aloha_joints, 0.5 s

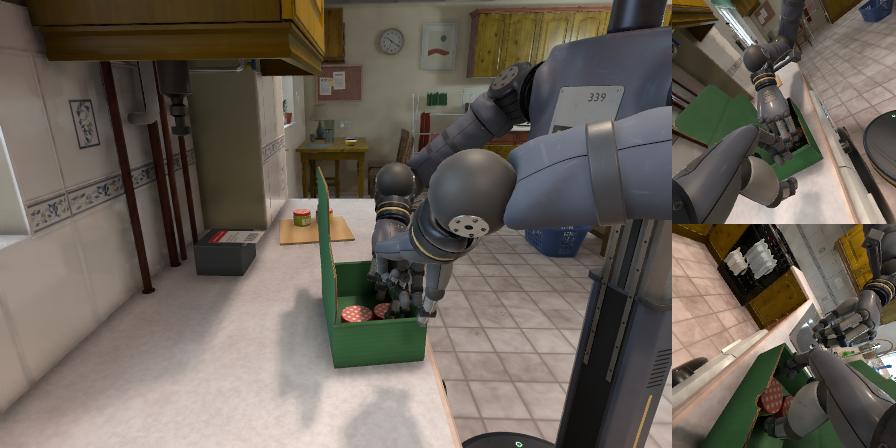R joints 39 28 -58 112 50 -59 -26, 464 22 972, 32 9 -94, 8 99 12, 65, tips 15 7 125, 24 87 126, 6 87 126, -10 40 65, -22 39 60. L joints 96 54 -111 102 -50 47 115, 475 149 1041, 0 -10 -99, 4 99 -10, 24, tips 15 -28 124, 24 -66 126, 6 -66 125, -10 -40 67, -22 -39 59. Torso joints 800. Base. Camera 680 547 1305, -22 -92 -32, -97 24 -1
[1.668, 0.934, -1.936, 1.781, -0.871, 0.824, 2.000, 0.25, 0.015, -0.028, 0.124, 0.024, -0.066, 0.126, 0.006, -0.066, 0.125, -0.010, -0.040, 0.067, -0.022, -0.039, 0.059, 0.679, 0.495, -1.011, 1.956, 0.873, -1.029, -0.448, 0.68, 0.015, 0.007, 0.125, 0.024, 0.087, 0.126, 0.006, 0.087, 0.126, -0.010, 0.040, 0.065, -0.022, 0.039, 0.060, 0.800, 0.000, 0.000, 0.000]

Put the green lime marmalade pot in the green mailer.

[1.668, 0.935, -1.936, 1.781, -0.871, 0.825, 2.000, 0.25, 0.015, -0.028, 0.124, 0.024, -0.067, 0.125, 0.007, -0.066, 0.125, -0.010, -0.040, 0.066, -0.022, -0.039, 0.059, 0.697, 0.710, -0.865, 2.152, 0.973, -1.115, -0.338, 0.71, 0.015, 0.005, 0.125, 0.024, 0.088, 0.126, 0.006, 0.089, 0.126, -0.010, 0.040, 0.066, -0.021, 0.039, 0.060, 0.800, 0.000, 0.000, 0.000]
